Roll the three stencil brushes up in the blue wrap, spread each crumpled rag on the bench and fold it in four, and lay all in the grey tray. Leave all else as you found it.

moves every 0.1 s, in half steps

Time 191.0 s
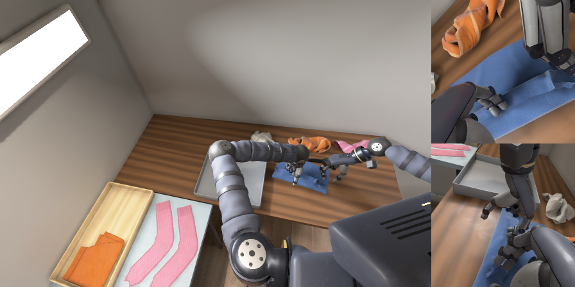C551 R595718364482593467412500548024t515528624i524566625m507567625r490541566l479539559e671663307 L561729372487591461470459414062t514491624i524413626m506414626r490459566l479460559e485646356

Li500497500
Li500498499
hold
Li499498500
hold
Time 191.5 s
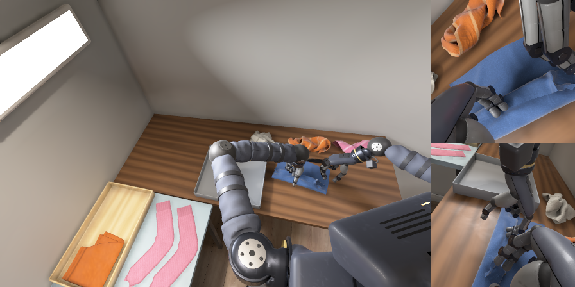C551 R595718364482593467412500548024t515528624i524566625m507567625r490541566l479539559e671663307 L561729371487591461471459414060t514491624i524415625m506416626r490459566l479460559e485646356

hold
hold
Lm500499499
hold
Li500499500
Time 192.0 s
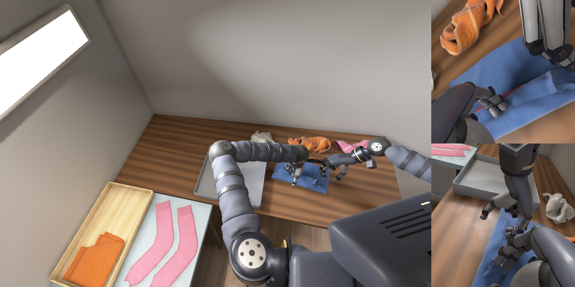C551 R595718364482593467412500548024t515528624i524566625m507567625r490541566l479539559e671663307 L561730371486591460471458414061t515490624i523413626m506416625r490459566l479460559e485647356

Li500501500
Li500502500m500500501
hold
hold
Li500501500
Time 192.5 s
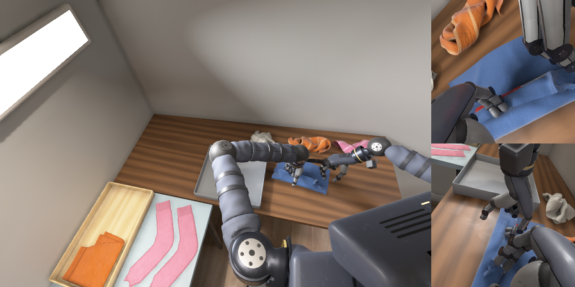C551 R595718364482593467412500548024t515528624i524566625m507567625r490541566l479539559e671663307 L561730371486591460471458414060t515490624i523415626m506416625r490459566l479460559e485647356

hold
L500498500
L500492500
L500482500
L500474500
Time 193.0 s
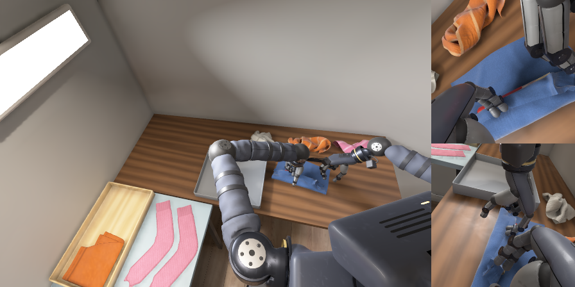C551 R595718364482593467412500548024t515528624i524566625m507567625r490541566l479539559e671663307 L561727371486591460471458414060t515490624i523415626m506415626r490459566l479460559e485646356

L500472500502500498500t501499500m500501500
L498474500508502496500t501493500i500503500m500503499r500500499
L492478502514506495500t500495500i500504500m500505500r500501500
L482482503520508491500t500496500i500504500m500505500
L470484509524510489500t500496500i500505500m500505500r500500501
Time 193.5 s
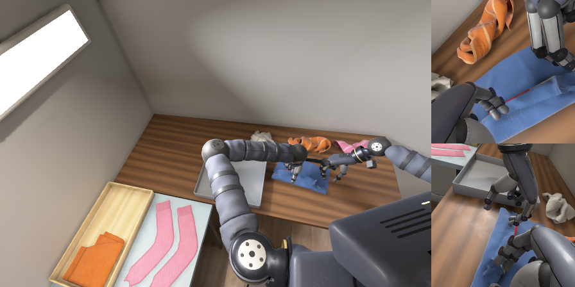C551 R595718364482593467412500548024t515528624i524566625m507567625r490541566l479539559e671663307 L559721372490595472465470411050t515485624i523419626m506421625r490460566l479460559e479642355

L458484512524512489500i500505500m500505500e439486480
L449488516524512489500t500496500i500505500m500505500
L441490520526510489500t500497500i500505500m500505500
L439494520524510489500t500496500i500505500m500505500
L449496518518508491500i500505500m500505500
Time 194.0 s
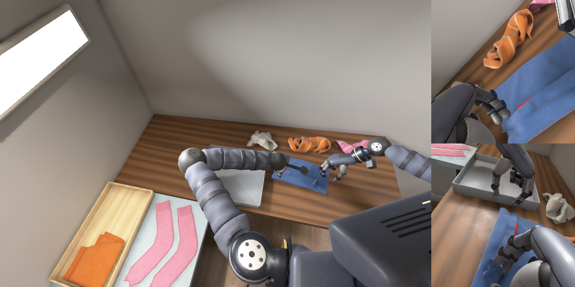C551 R595718364482593467412500548024t515528624i524566625m507567625r490541566l479539559e671663307 L545719378498600495454495411037t515480624i523428626m506428625r490460566l479460559e460642347

L465500513512506494500t500496500i500504500m500503500
L484500507t500499500i500502500
Lt500492499i500504499m500504499r500500498l500500499
Lt500499500i500501500m500501500r500500499l500501501
Lt500499500m500499500r500500501
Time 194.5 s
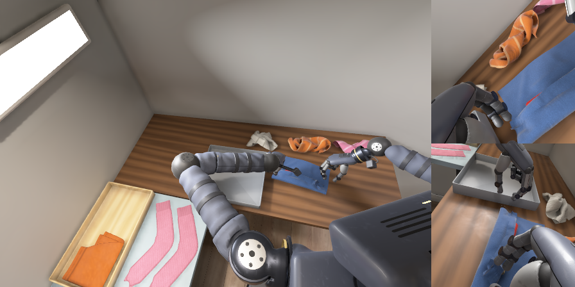C551 R595718364482593467412500548024t515528624i524566625m507567625r490541566l479539559e671663307 L542719380499600499453499412027t515474624i523432625m506432625r490460565l478461559e455643343

R502498498 L502500500t500503500i500497500m500497500r500500501
R506500496502500500500 L508500498500498500500t500502500
R512500492504498500500 L516500497t500504500i500496500m500496500
R519500487506498502500 L522500495500498500500
R523498483508498502500 L528500495t500505500i500495500m500495500
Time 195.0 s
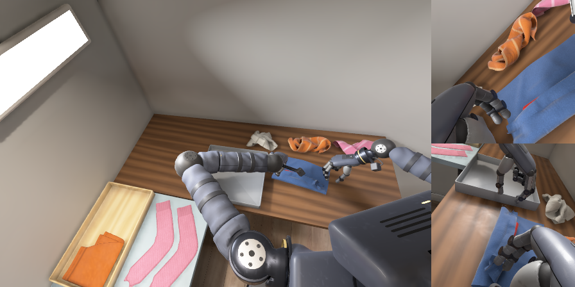C551 R598718363481594470412497547024t515528624i524566625m507567625r490541566l479539559e673663304 L545719379499600499454499411036t515479624i523427625m506427625r490460566l478461560e457643345

R523500483508498502500 L528502493500498500500e529500517
R521500485508498502500 L528504493500498500500t500505500i500495500m500495500e525502515
R521500485506498502500 L526504493e524504513
R521498487506498500500 L526502495500498500500t500505500i500495500m500495500e524504513
R519500485508498500500 L524504495e526502513
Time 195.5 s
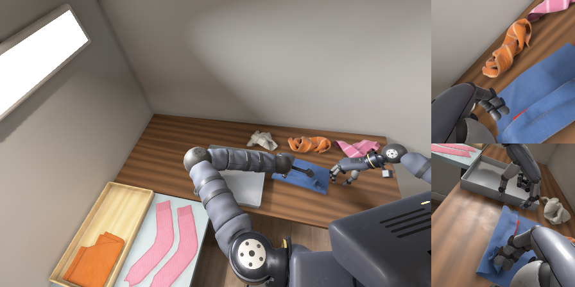C551 R603718359481595476411493545024t515528624i524566625m507567625r490541566l479539559e678663297 L553720377499600499455499411050t515485624i523420625m506420625r490460566l478461560e464644349

R519500485508498502500 L524504495502498500500t500505500i500495500m500495500
R519498487508498502500 L524504495502496500500t500504500
R518500489508498502500 L522506495t500506500i500495500m500495500
R517500487506498502500 L522506495500498498500t500504500
R515500487506498502500 L520506495500498498500t500505500i500495500m500495500
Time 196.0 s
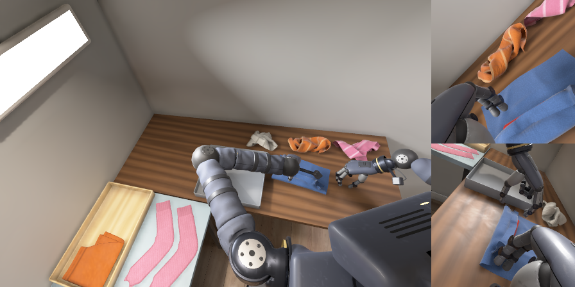C551 R608718356479596482410489543024t515528624i524566625m507567625r490541566l479539559e682664291 L558721376500600499457499410062t515492624i523415625m506414625r490460566l478461560e470646352

R514500489508498502500 L520506495500498500500
R514500489508498502500 L520508495500498500500t500505500i500495500m500495500
R514500489508498500500 L522508495
R512500488508498500500e511490480 L520508495500498500500t500505500i500496500m500496500
R512500488506498502500 L518508495
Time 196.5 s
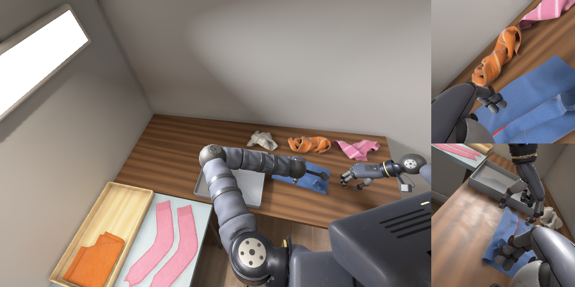C551 R612718353478597489410484540024t515528624i524566625m507567625r490541566l479539559e685663285 L564723375500600499459499409074t515498624i523408625m506408625r490460566l478461560e476648354

R512502490504498502500 L518512495500498500500
R510508488 L518516495
R510512490 L518520497
R508512492 L514522497
R504508496 L508524496e514510503
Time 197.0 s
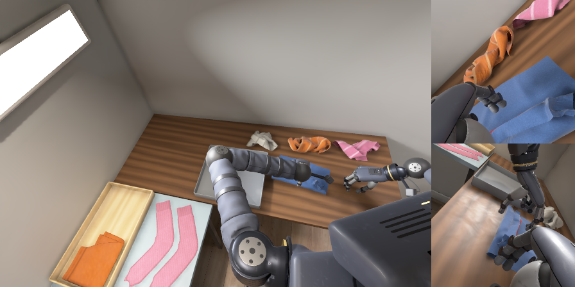C551 R615720351477597491410483539024t515528624i524566625m507567625r490541566l479539559e687663281 L569728374500600499460499408078t515500624i523407625m506407625r490460566l478461560e482652355

R502504498 L502526500
L500526500
L500526498
L500524500
L500520500
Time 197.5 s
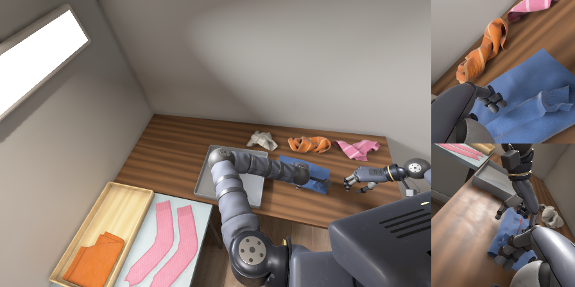C551 R615720351477597491410483539024t515528624i524566625m507567625r490541566l479539559e687663281 L569735374500600499460499408078t515500624i523407625m506407625r490460566l478461560e483656355

L500514500
L500508500
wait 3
Lt500497500i500501500m500501500
Lt500492500i500503500m500504500r500500499l501499498
Lt500498500i500501500m500501500r499500500l501500500
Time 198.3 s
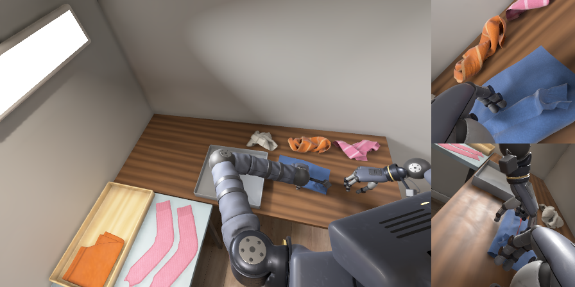C551 R615720351477597491410483539024t515528624i524566625m507567625r490541566l479539559e687663281 L569736374500600499460499408074t515497624i523408625m506408625r490460566l479461560e483657355

Lt500493500i500504500m500504500r500500499l500500499
Lt500498500i500502500m500502500r500500501l500500501
Lt500496500
Lt501490500i500505500m500505500r500500498l500499499
Lt500501500i500503500m500502500r500500499l501500500
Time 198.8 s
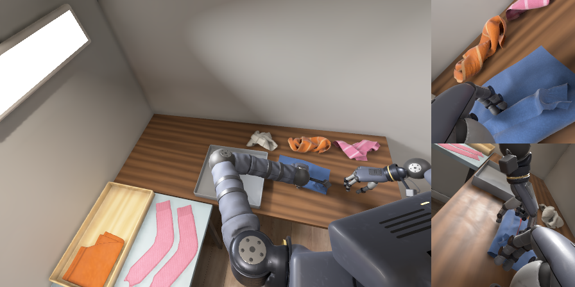C551 R615720351477597491410483539024t515528624i524566625m507567625r490541566l479539559e687663281 L569736374500600499460499408063t515490624i523412625m506412625r490460566l479461559e483657355

Lt500501500i501500500m500500501r500500501l501500500
Li500502500m500502500r500500501l500500501
Li500502500m500502500
hold
hold
